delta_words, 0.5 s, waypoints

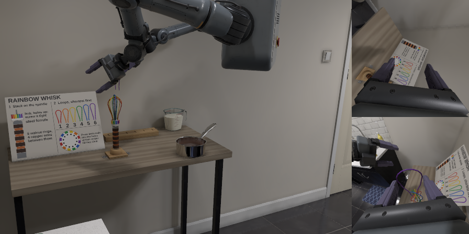R -253 208 1568, -57 48 -66, -75 1 66, 65. L -318 234 1380, -80 57 19, -50 -80 34, 80. Base. Camera 617, 0 26 96, 100 -2 0

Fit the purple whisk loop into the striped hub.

R left 9 down 9 near 5 tipnear 2 ccw 2 tipleft 3 close 9 L left 1 up 1 tipaway 0 B500500500
